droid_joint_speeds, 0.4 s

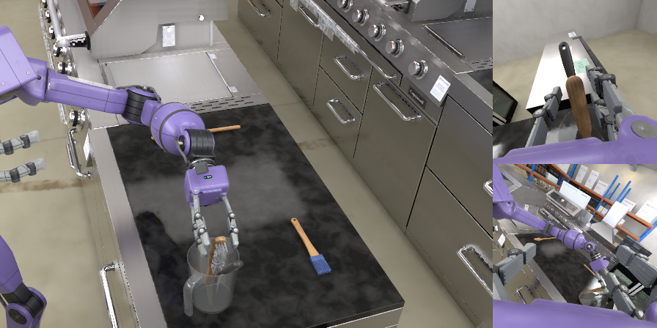R joints -20 102 58 135 -3 30 -85, 382 -73 445, 21 97 -15, 95 -16 28, 128. L joints 66 54 -29 92 -98 40 -16, 754 70 231, 61 -70 -37, -75 -66 0, 52. Torso joints 481. Camera 1158 -778 1190, -30 72 -62, 90 43 6

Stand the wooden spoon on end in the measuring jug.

[0.00, 0.00, 0.00, 0.00, 0.00, 0.00, -0.01, 0.00, -0.12, 0.29, 0.18, 0.27, 0.16, 0.09, 0.09, 0.59, 0.000]
